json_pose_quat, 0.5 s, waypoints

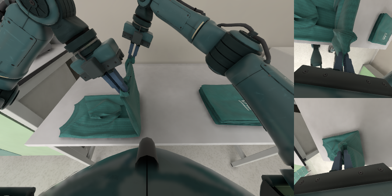R 560 72 270, 0 38 -93, 0 -93 -38, 8. L 341 76 270, 1 -42 -91, 1 -91 42, 7. Base. Head 0 46. Camera 110 0 465, 70 0 -72, 0 -100 0
{"right": {"position": [0.560, 0.072, 0.270], "rotation": [0.192, -0.981, -0.001, 0.000], "gripper": 0.008}, "left": {"position": [0.341, 0.076, 0.270], "rotation": [0.216, 0.976, 0.008, 0.004], "gripper": 0.007}, "base": [0.000, 0.000, 0.000], "head": [0.000, 0.799]}

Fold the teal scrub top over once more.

{"right": {"position": [0.556, 0.027, 0.269], "rotation": [0.192, -0.981, 0.011, -0.003], "gripper": 0.007}, "left": {"position": [0.337, 0.038, 0.270], "rotation": [0.218, 0.976, -0.008, 0.000], "gripper": 0.004}, "base": [0.005, 0.027, 0.027]}
